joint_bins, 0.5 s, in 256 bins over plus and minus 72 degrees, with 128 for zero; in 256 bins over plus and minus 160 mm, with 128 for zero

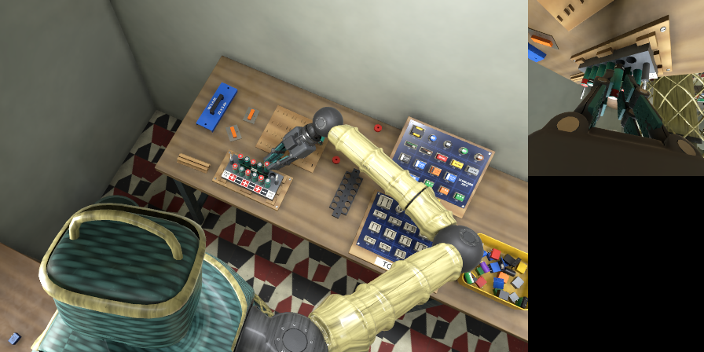R joints 64 42 96 102 111 70 100, 599 -21 908, -44 53 -73, -76 -65 0, 17. Torso joints 785. Base. Camera 64 -168 2269, 33 11 -94, 34 -94 1

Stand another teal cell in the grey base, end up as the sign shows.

127 128 128 127 129 127 127 0 128 128 128 128
